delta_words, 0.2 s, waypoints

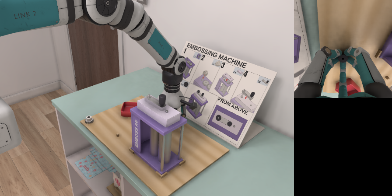R 96 624 849, 0 100 0, -100 0 8, 22, tips 0 -19 146, 18 -6 146, 11 16 146, -12 15 146, -18 -6 147. Base. Camera 653, 0 52 86, 100 -1 0

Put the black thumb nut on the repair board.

R right 1 down 5 tipaway 0 close 14t500510495i485505492m492487492r507487493l515507492
